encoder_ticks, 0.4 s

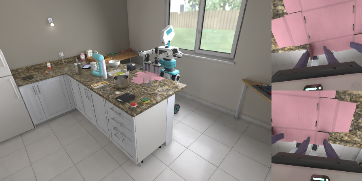R joints 82 34 -80 108 -94 97 -109, 422 -114 37, 0 1 -100, 4 -100 -1, 60. L joints 115 23 -118 107 109 -67 76, 413 77 36, 0 -2 -100, 4 -100 2, 60. Torso joints 375. Base. Camera 2257 1718 975, -58 -68 -45, -75 66 -5
2983,2433,1143,3279,975,3150,812,60,3354,2308,704,3260,3285,1290,2918,60,375,0,0,2048

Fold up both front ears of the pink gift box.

2962,2441,1130,3284,951,3128,808,60,3332,2307,692,3263,3258,1313,2926,60,375,0,0,2048
